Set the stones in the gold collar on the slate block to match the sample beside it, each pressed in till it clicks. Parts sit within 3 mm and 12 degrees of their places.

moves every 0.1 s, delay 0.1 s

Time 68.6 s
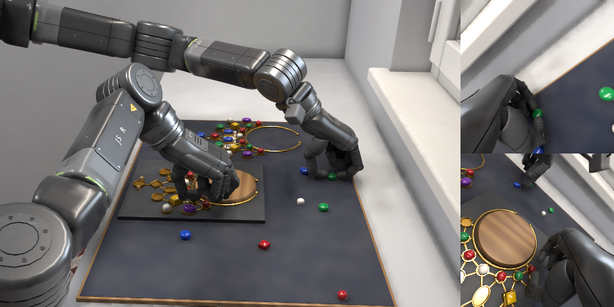C529 R491615414500600500600500508007t517531606i518562608m507544568r490541561l478540555e450581335 L548622444500600500400500503004t518467606i519440608m507457570r490459562l479461556e463576496

R480507455500480500500m499499505r500499505l500500503 L483485499500505500500t500494497i501507497m500500497r500500497l500500498
R482511462500482500500m500500502r500500502l500500502 L466488499500509500500m500500497r500500497l500500498e493501531
R488508478500489501500m500500502r500500502 L450490502500513500500e488504543
R495503492 L441490503500515500500m500500497r500499497l500499498e485504545
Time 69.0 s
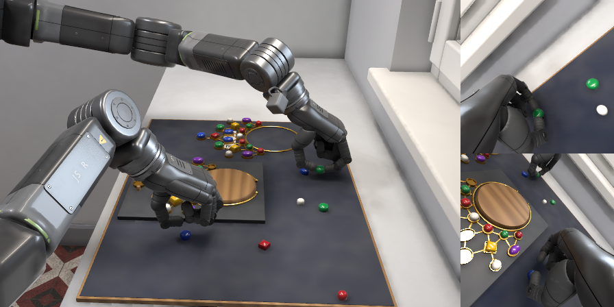C529 R485618400501600500596500529007t517531606i518563608m506544572r490540565l478540558e440579319 L540618444501600500401500511004t518467606i518440608m507457566r491460559l479460554e461575502

Rl500500501 L436491503500516501500e482504543
R500499501500500500500 L434492502500517501500e481503539
L434494501500518501500m500499499r499499499l500499499e481502535
L434496500500518501500e481502532
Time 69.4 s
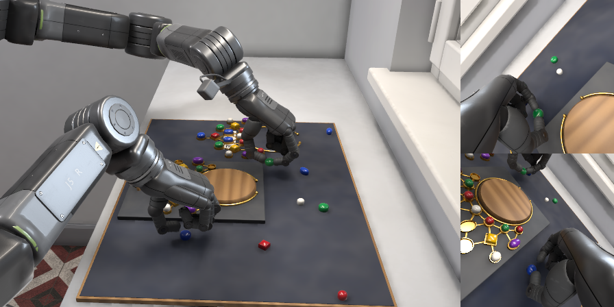C529 R485618399500600500595500531007t517531606i518563608m506543574r490540566l478540559e437579316 L516615444501600500405501532004t518467606i518440608m507457564r491459557l479459552e455577519

L435498501500517501500e481502529
L434500501500517501500e481502527
L434501501500517501500e481501524
L436502500500517501500
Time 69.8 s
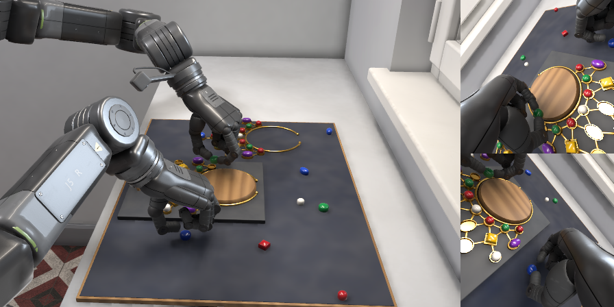C529 R485619399500600500595500531007t517531606i518563608m506543574r490540566l478540559e437579316 L492614444501600500415501552004t518467606i518440608m507456563r490458556l478459551e447578530

L447503500500514501500
L460505500500511501500
L478504500
hold
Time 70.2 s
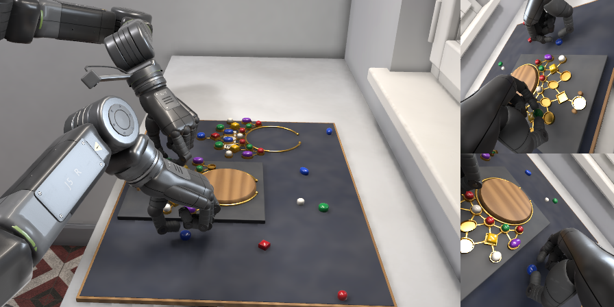C529 R485619399500600500595500531007t517531606i518563608m506543574r490540566l478540559e437579316 L473616444501600500425501566004t518467606i518440608m507456563r490458556l478459551e441579537

hold
L499499500500500501500
R499499500
hold
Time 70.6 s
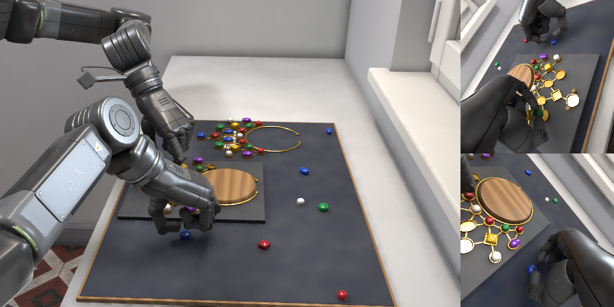C529 R485619399500600500595500531007t517531606i518563608m506543574r490540566l478540559e437579316 L472616444500600500425500567004t518467606i518440608m507456563r490458556l478459551e440579538

R499500500t500498500i500502499 L499502499
R499502500 L499506499
R499505500 L499508499
R499508500
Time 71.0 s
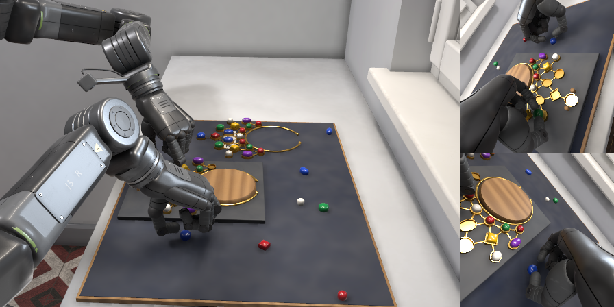C529 R485619399500600500595500531009t517530606i518564607m506544574r490540566l478540559e437579316 L472618444500600500425500567004t518467606i518440608m507456563r490458556l478459551e440579537

R499507500
hold
hold
hold
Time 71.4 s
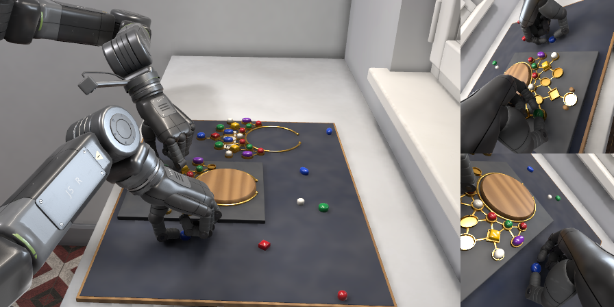C529 R485622399500600500595500531009t517529606i518565607m506544574r490540566l478540559e436581316 L472619444500600500425500567004t518467606i518440608m507456563r490458556l478459551e440580537

R500500500t500503500i500498500 L499500500t500496498i500505497r500499499
R500501500t500505500i500496500 Lt500499499i500502499r500499500
R500501500i500496500 Lt500501500i500499500r500501500
Ri500495500 L499500500t500502500i500499500r500501500
Rt500498500i500499500 Lt500503501i500498500
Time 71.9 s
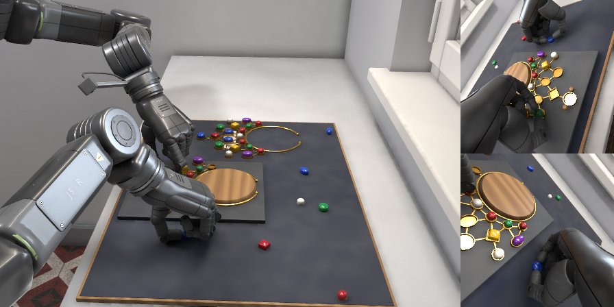C529 R485622399500600500595500531005t517533606i518562608m506544574r490540566l478540559e436581316 L472619444500600500425500567005t518468606i518440608m507456563r490458556l478459551e440580537

Rt500500499i500498499m500500499r500500499l501500499 L499498500t500503500i500497500
Rt501504497i501496497m500500497r500500497l501500497 L499490500t500501500i500498500
Ri501495497 L502483499i500498500m500501504r500501504l501502502
Rt501506498i501494498m500500497r500500497 L515483494500502500500m500500506l500502505
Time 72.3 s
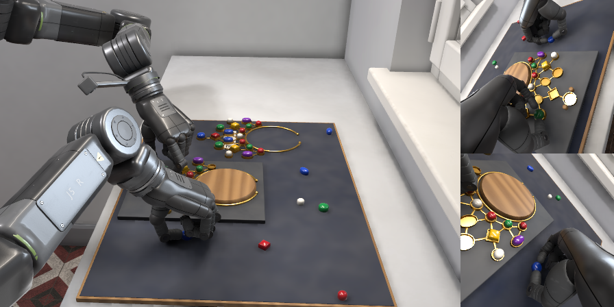C529 R485622399500600500595500531004t517533606i518561607m506544573r490540565l479540558e436581316 L472618444500600500425500567009t518471606i518437608m507456563r490458556l478459551e440580537

R499498500m500500497r500500497l500500498 L531489488500503500500m500500506r500501507l500502505
R499493500m500500497l500500498 L547494483500504500500m500500506l500500502
R498487502m500500497r500500497l500501498 L555495480500505500500m500500505r500500504l501500502e523494473
R490481513500499500500t500507497i501494497m500500497r500500497l500501498 L559497479500505499500r500500502e524493469
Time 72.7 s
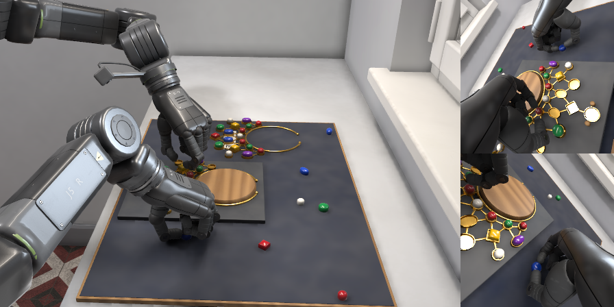C529 R485622399500600500595500531004t518533606i518560608m506544569r491540561l479540555e437581316 L482614440499600500428499569009t518470607i518436608m507456570r490460563l478461556e445578532

R481480528 L559499479500505499500i500500499r500500502l501501502
R470483543500498500500m500500497r499501498l500501498 L559503479500505499500l500500502
R465487551e530504542 L560506479499505499500m500500501
R462495555500498500500e531508550 L560509479499505499500
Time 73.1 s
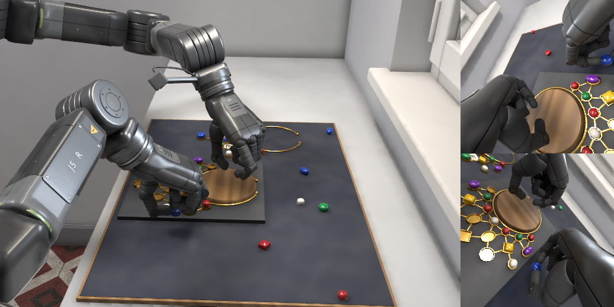C529 R479615408500600500595500532004t517533606i518560608m506544565r490540558l479541553e442580323 L505614432499600501433499574009t518470607i518436608m507456574r490460566l479461558e454576520

R463501554m500501498r500501499l500501499e527510554 L557511480500505499500l500500501
R468506545500499500500 L546510483500504499500
R476504534500499500500 L535506487
R486502518r500501499 L518504493500501498500
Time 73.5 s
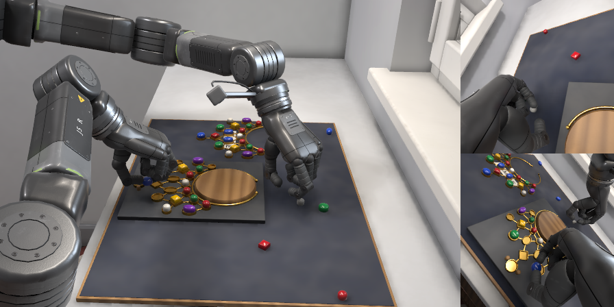C529 R465615428500600500594500534004t517533606i518560608m506545563r490541557l478542551e452584342 L527618425499600500438499578009t518470607i518436607m507456574r490460566l478461559e462575502

R494500507 L507501497
hold
hold
hold
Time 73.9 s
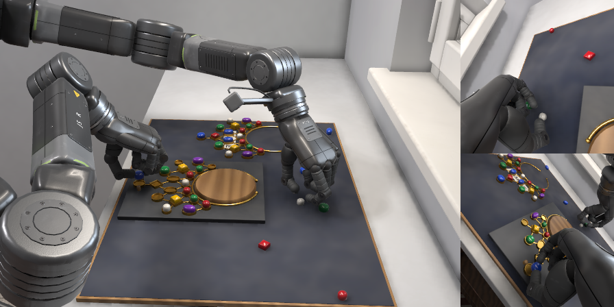C529 R462616432500600500594500534004t517533606i518560608m506545562r490542556l478542551e454585348 L532619423500600500438500579009t518470607i518436607m507456574r490460566l478461560e463575497

R499505501 L499505501t500499500
R498509502 L499510501t500496499i500503499m500500499r500500499l501500499
R498508501 L499510501t500499500i499500500m499500500r500500501l501500500
L499503500t500498499i500502499m500500499r500500499l500500499
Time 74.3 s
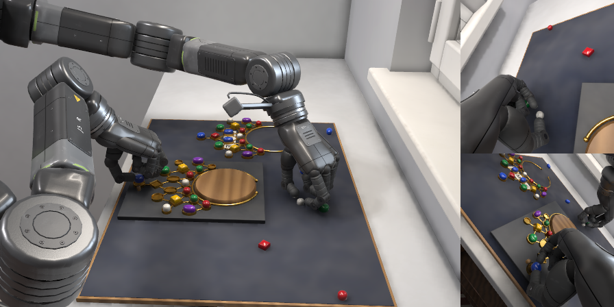C529 R462618433500600500594500535004t517533606i518560608m506545562r490542556l478542551e453586348 L532622423500600500438500579006t518468606i518437607m507456574r490460566l479461559e462576497

Lt500496498i501504498m500500497r500500497l500500498
R499499500 Lt500495498i501505498l501500497
Lt500501501i500500501m500500502r500500501l500500501
R499500500t501503499i501497499 L499499500t500501501i500499501m500500502
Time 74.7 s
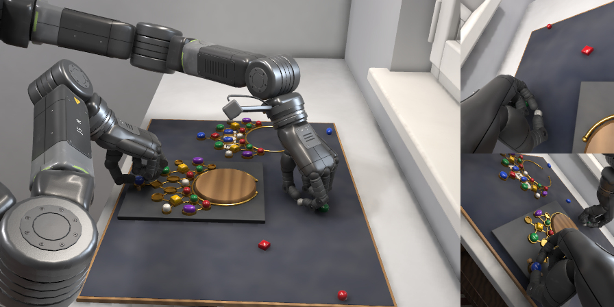C529 R462619433500600500594500535004t517533606i518560608m506545562r490542556l478542551e453587348 L532622423500600500438500579001t518465604i519441605m506456571r490460563l479461557e462577497

Rt500501500i500499500 L499500499t500502501i500499501m500500502
R499500500t500499500i500501500 Lt500498499i500503499m500500499r500499499l500500499
Rt500498500i500502500 Lt500496501i500504501m500500501r500500501l501500500
Rt500497501i500503500 Lr500500501
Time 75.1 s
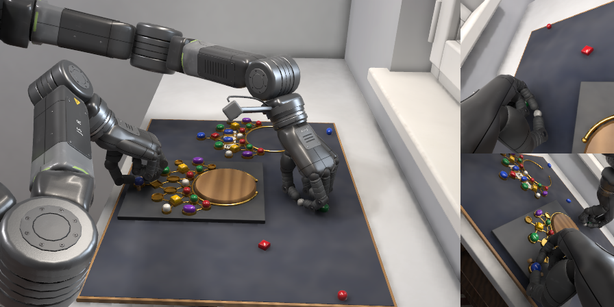C529 R462619433500600500594500535005t517532606i518561608m506545562r490542556l478542551e453587348 L532622423500600500438500579002t518465605i518441606m506457573r490460565l478461559e462577497

Rt500498500 Lt500501501i500499501
R499494500m500499505r500500503l501498503 Lt500499498i500501498m500500499r500500499
R499486500m500499506r500499504l501497504 Lt500498498i500502498m500500497r500500497l500500498
R507482494500498500500m500501507r500498507l500499503 Lt500497498i500503498
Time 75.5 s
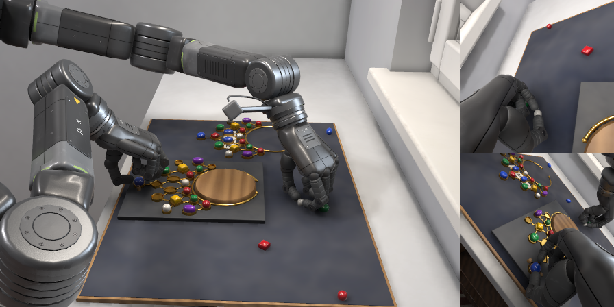C529 R462618433500600500594500534008t517530606i518563608m506544565r490542558l479541553e453587348 L532622423500600500438500579001t518465606i518441607m506457574r490460565l479461559e462577497

R520486485500494500500m500500506l501498503 Li500503499m500500497r500500497l500500497
R535492473500489500500m500500505r500499504l501498503 L499496500m500500497r500500497
R545495465500486500500m500499504e483483450 L499490500t500497499m500500497l500499498
R551497461500484500500r500500502l500500502e480482451 L492485504500499500500t501496499i501504499m500500497r500499498l500499498
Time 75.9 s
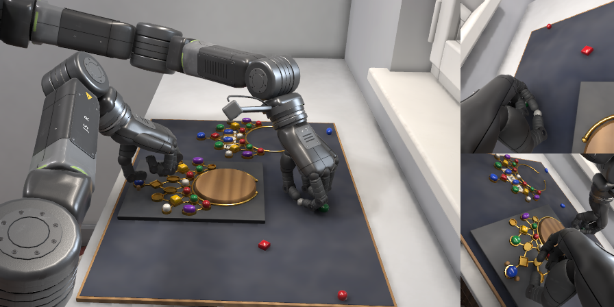C529 R471614426499600499590501543008t517530606i518563608m506544573r490540564l479538557e452583341 L532622423500600500438500579001t518464605i518441607m507456569r490460562l479461556e462577497

R553498460501483499500e480484458 L478485512500497500500t501495498i501505498m500500497r500499498
R552501460501483499500 L463487521500494500500t501494498m500500497r500499497l500499498
R553504460500484499500l500501501 L452489527500493500500i501506497m500500497l500499498e485499550
R552507461500484500500 L447489530500492501500r499499498l500499498
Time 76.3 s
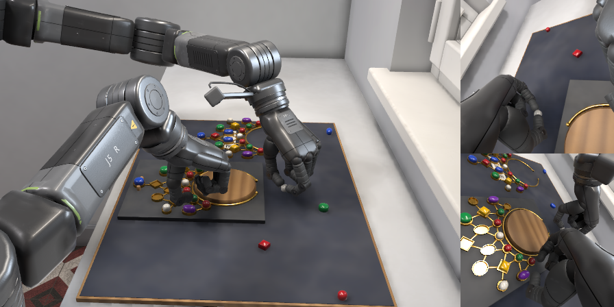C529 R491614411500600500578500562008t517530606i518563608m506543574r490540566l479539558e445577324 L523617428501600500434500575000t518464606i519442607m507456566r490459559l478460553e460576506

R552510461500484500500 L445491531500492501500m500499498r499499498l500499498
R546511464500485500500 L444494531500492501500
R537509472500488499500 L444497531500492501500
R523505483500492499500 L444499531500492501500
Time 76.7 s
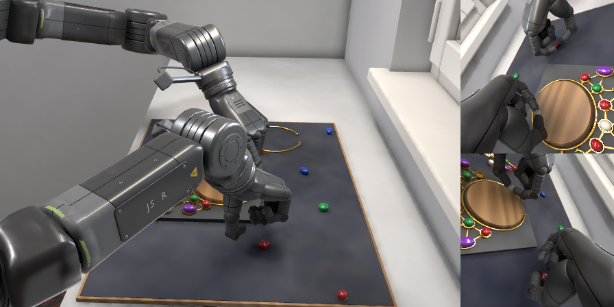C529 R511618397499600500564501577008t517530606i518563608m506543574r490540566l479539559e443575321 L502614439501600500427501568001t518464606i519442607m507455563r490458557l478458551e452576524

R510502492 L444501531500492501500
R502499498500499499500 L449503528500493501500e471499532
R499499500 L459505522500494501500e476497525
L474505514
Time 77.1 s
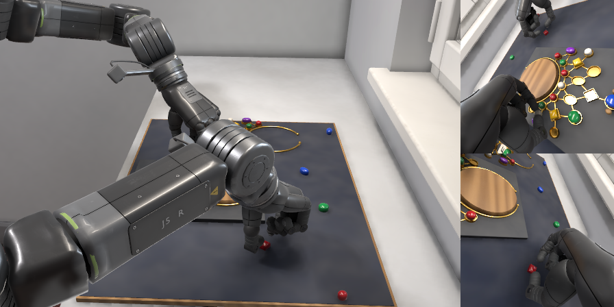C529 R515619394500600500561500580008t517530606i518563608m506543574r490540566l479539559e444576323 L482615450501600500420501560001t518464606i519442607m507455563r490458556l478458551e440577539

L487503506
hold
L499499500
hold
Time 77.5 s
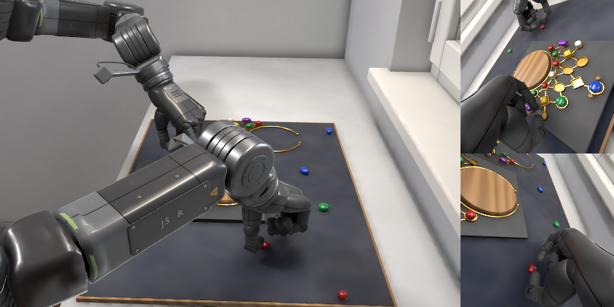C529 R515619394500600500561500580008t517530606i518563608m506543574r490540566l479539559e444576323 L477616453500600500419500559001t518464606i519442607m507455563r490458556l478458551e436576543

R499499500 L499499500
R499504500 L499504500
R499509500 L500509501
R498509501500501500500 L500508501
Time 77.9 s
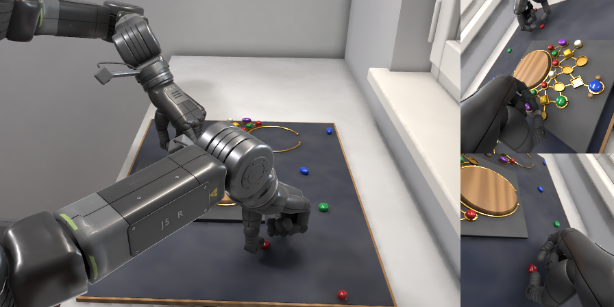C529 R515620394500600500561500580008t517530606i518563608m506543574r490540566l479539559e444576323 L477617453500600500419500559001t518464606i519442607m507455563r490458556l478458551e435576543

hold
R499499500
hold
hold
hold
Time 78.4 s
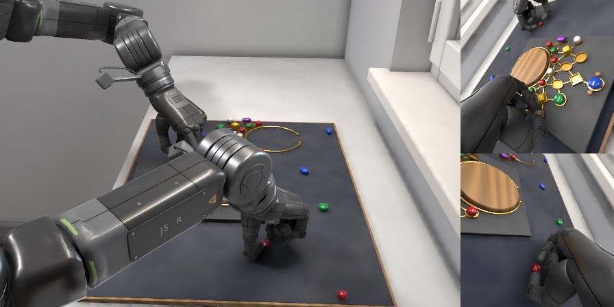C529 R515622394500600500561500579008t517530606i518563608m506543574r490540566l479539559e444577323 L477619453500600500419500559001t518464606i519442607m507455563r490458556l478458551e435577543

R500500500t500503500i500497500 L499500499t500496498i501504498r500499499
R500501500t500505500i500495500 Lt500499499i500502499r500499500
Ri500495500 L499500500t500501500i500499500r500501500
Ri500495500 Lt500502500r500501500
Rt500498499i500499499 Lt500502500i500497500
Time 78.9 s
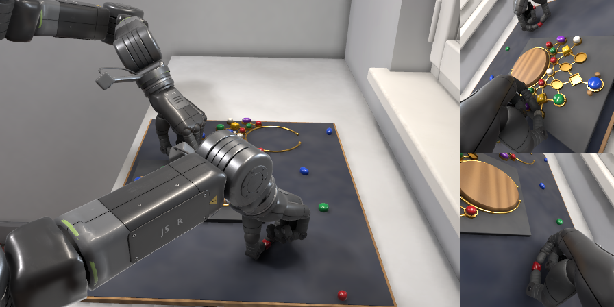C529 R515622394500600500561500579002t517534606i518560608m506543574r490540566l479539559e444577323 L477619453500600500419500559001t518465606i518442607m507455563r490458556l478458551e435577543

Rt501500499i501497498m500500499r500500499 L499498500t500503500i499497500m500501502r500500502l500501501
Rt501503498i501495497m500500497r500500497l500500497 L499491499m500501506l500502504
R499498500t501505498 L501483499500499500500t500502500i500498500r500501506l500501503
R499492500t500506498i501494498m500500497r500500497l501500497 L512483498500492500500i500499500m500500506r500501504l501501505
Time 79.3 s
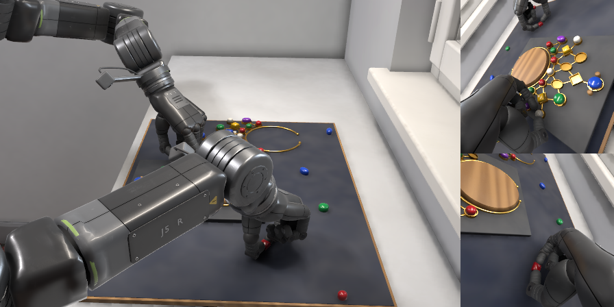C529 R515622394500600500561500579002t518533606i519558607m506543573r490540564l479539558e444577323 L477618453500600500419500559005t518467606i518438607m507456566r490459558l478459552e435577543

R497487501m500500497r500500497l501501498 L525490498500484500500m500500505
R488485509500501500500t500506497m500500497l501501498 L538494497500476500500m500500504r500500502l501501504
R476487520500502500500t500507497i501493497m500500497r500500497l500500498 L545495497501472499500r500500502
R464488530500503500500m500500497l500500498 L548496496501469499500m500500501r500500502
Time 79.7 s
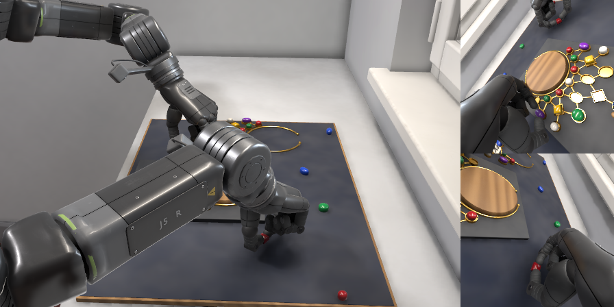C529 R514619395500600500562500579002t518534606i519558608m506543569r490540561l479540555e444576322 L486614452500600500410500543006t518468606i518437607m507457573r490460562l479461558e440577538

R458488536500504500500i501493496m500500497r500501497l500500498 L548498496500469499500r500500502l500500501e527501464
R455490538500504500500 L548500496500469500500r500500502e526500463
R453492540500505500500m500500497l500501498e507499508 L549502496500469499500e524499460
R454495539500505500500m500501498r499501499 L548505496501469499500
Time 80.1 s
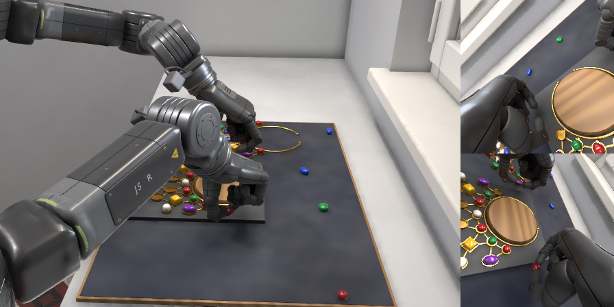C529 R499615408500600500565500576002t518534606i518558609m506543565r490541558l479540552e444576322 L505613451499600500400499504006t518468606i518437607m507457574r490460565l478461559e451578525

R454497540500504500500 L548506496501469499500
R454502539500504501500 L548509497501469500500
R455504538500504501500m500501499r500502499l500501500 L547509497500470499500
R462504532500504500500 L540509497500475499500
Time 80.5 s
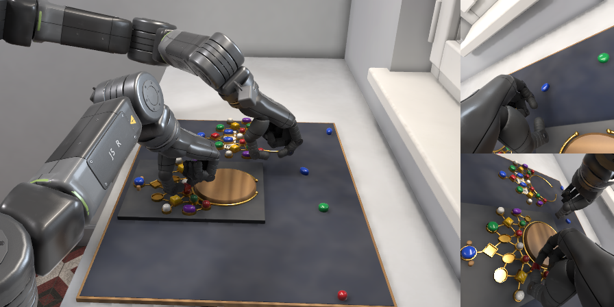C529 R482614423500600500570500572002t518534606i518558609m506544563r490541557l478541551e448577329 L523616450499600500407499464006t518468606i518437607m507457574r490460566l478461559e459578508

R472502523500503500500 L529507498500481499500
R483501513 L516503499501489499500
hold
hold
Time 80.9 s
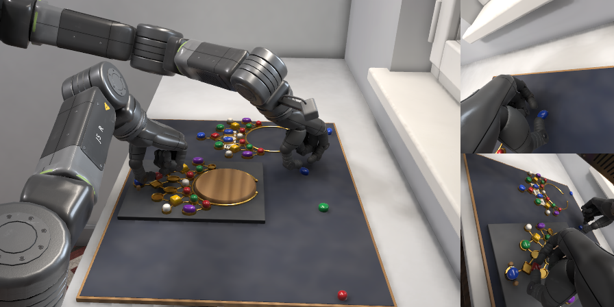C529 R470616432500600500573500569002t518534606i518558609m506545562r490543556l478542551e451581337 L536619449499600500420499440006t518468606i518437607m507457574r490460566l478461559e463577493

hold
hold
R500504502500501500500 L499506500500501499500
R500509503 L498511500500502500500
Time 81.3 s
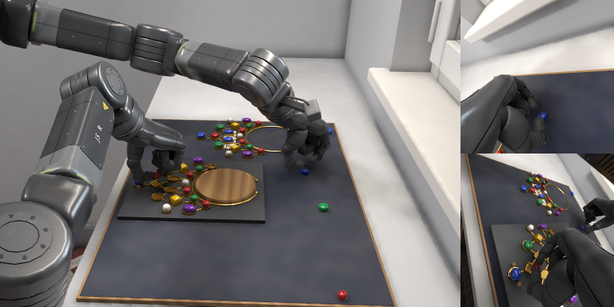C529 R469616432500600500573500569002t518534606i518558609m506545562r490543556l478542551e451581337 L536619449500600500420500440006t518468606i518437607m507457574r490460566l478461559e463577493

R499508503 L498510501500502500500
R499503501
hold
L499499500
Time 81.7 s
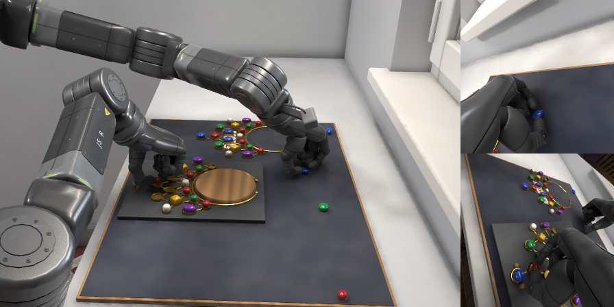C529 R470619433500600500573501568002t518534606i518558609m506545562r490543556l478542551e451583338 L536622449500600500419500441006t518468606i518437607m507457574r490460566l478461559e462579494

hold
Rt500503499i501496498 Lt500495500i501505500
R499500500t499500500i500499500 L499500499
Rt500499500i500501500 Li500505500
Rt500498500i500502500 Lt500502500i499500500
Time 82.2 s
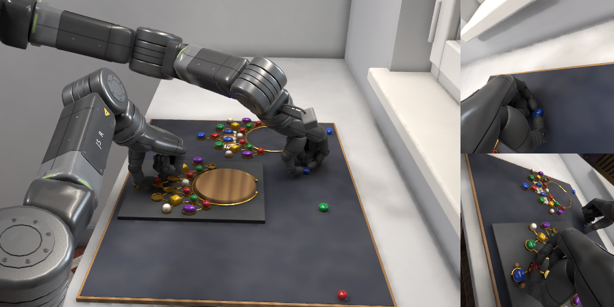C529 R470619433500600500573500568003t518533607i518558609m506545562r490543556l478542551e451583338 L536622449500600500419500441002t518465606i519440608m507457574r490460566l478461559e462579494

Rt501497500i500503500 Lt500500499i500502499m500500499r500500499l501500499
Rt500497500 Lt501497498i501505497m500500497r500500497l501500497
R499495500t500499500i499503499m500499505r500498503l501498502 Lt501495498
R499486500t500501500m500498507r500497504l500499503 Lt501495498i501506498m500500497r500500497l501500497
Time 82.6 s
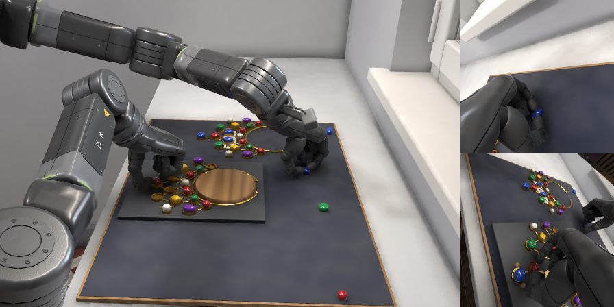C529 R470619433500600500573501568007t518530607i518561609m506545562r490543556l478542551e451583338 L536623449500600500419500441001t518466606i518441607m507457572r490460564l479461558e462579494

R506482494500502499500i500501499m500499508r500500505l501498505e502487495 L499496500m500500497r500500497l501500497e501495501
R519487482500504499500m500500506r500499503l500499503e497487485 L499490500t500495498m500500497
R532493468500506500500t500501500m500500504r500500502 L495486499500505500500t500494498i501506497m500500497r500500497l500500498
R542496458500508500500r500500502l500500502 L486488498500514500500m500500497l500500498
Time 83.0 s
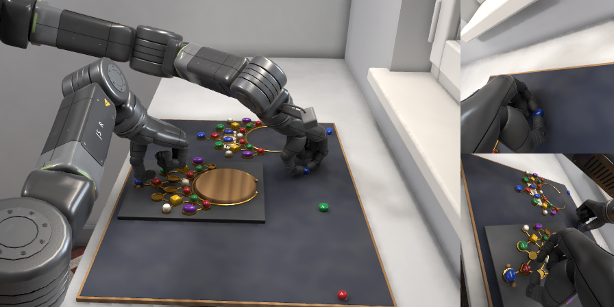C529 R473614430500600500575500566007t518531607i518562608m506543571r490541561l479540556e451579336 L536621449500600500419500441001t518465606i518442608m507457568r490460561l479461555e462577494

R547496454500509500500m500500502r500500502 L477491497500524500500m500500497r500499497
R548497453500509500500r500500502 L470492496500531500500
R548498453500508500500r500500502l500500502 L467492495500534500500m500499498l500499499
R549499453500509500500r500500502 L465492495500536500500e487499539
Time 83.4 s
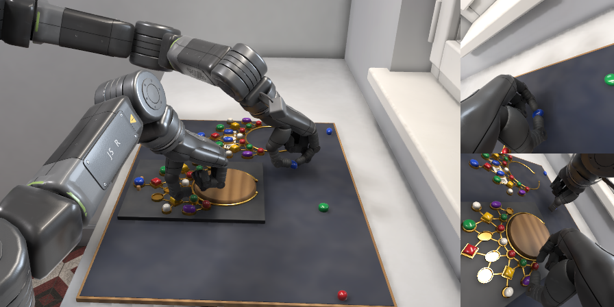C529 R490613414500600500582500558006t518532607i518562608m506543574r490541564l478540558e446577325 L529618448500600501406501465001t518465606i518442608m507457565r490459558l479461553e460578504

R549501453500509499500 L466493494499536501500m500499498r499499499l500499499e487497536
R549503452500509499500 L466494494499537501500e486496533
R548505452500509500500l501499501 L466495494500536501500
R548505453500509500500 L465495495500536500500r500499499l500499499
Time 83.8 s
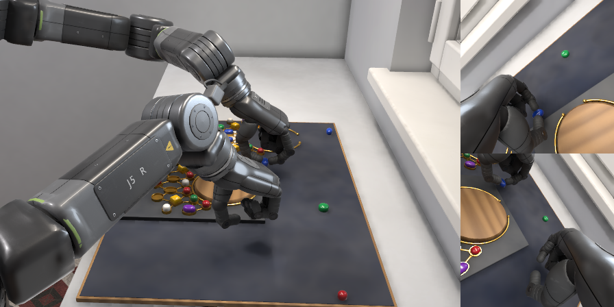C529 R510614396500600500588500548006t518532607i518562608m506543574r490541565l478540559e442575320 L516616445500600500401500513001t517465606i518442608m507455563r490458557l479460552e455577518

R548507453500509499500e505497504 L465496494499536500500
R549508453500509499500e508497508 L465498495499537501500
R544508457499508499500 L466499494500537501500
R534506467499507499500 L466499494500537501500
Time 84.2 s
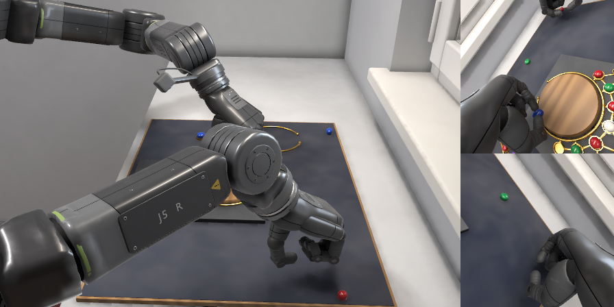C529 R529617378499600501593500537006t518532607i518562608m506543574r490541566l479539560e444574321 L503614443501600500418500557001t517465606i518442608m507455562r490458556l478459551e449577528

R521504479 L466499494499537500500
R510501490500502499500 L466499495499536500500
L466499494500536501500
R499499501 L466500494500536501500
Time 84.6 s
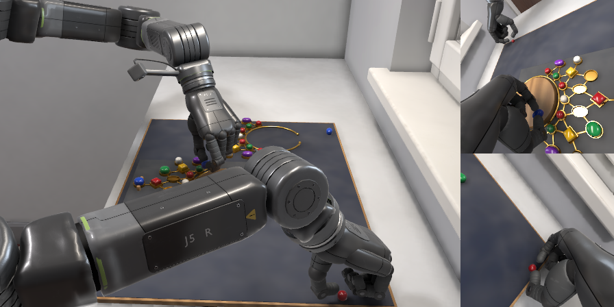C529 R539619368500600500595500531006t518532607i518562608m506543574r490541566l479539560e446574325 L488614440501600500459500591002t517465606i518442608m507455562r490458556l478459551e446576532

L469502494500533501500
L475505496500526501500e502502496
L484505497500517501500
L492502499500509500500
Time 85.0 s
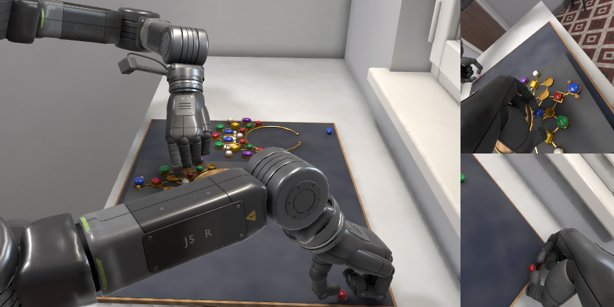C529 R539619368500600500595500531006t518532607i518562608m506543574r490541566l479539560e446574325 L478615438500600500495500600002t517465606i518442608m507455562r490458556l478459551e447577531

hold
hold
hold
R500504502 L500505500500501501500
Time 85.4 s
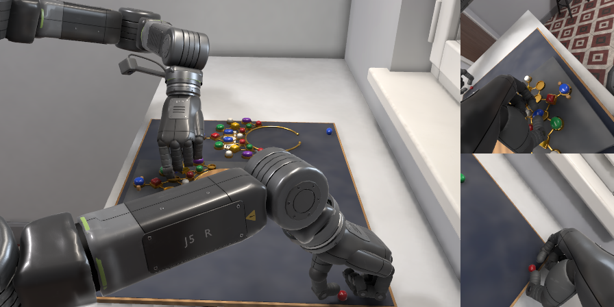C529 R539619368500600500595500531006t518532607i518562608m506543574r490541566l479539560e446574325 L476616438500600500503500600002t517465606i518442608m507455562r490458556l478459551e447577531

R500508502 L500509500499503501500
R500508502 L499508500
L500503500
hold
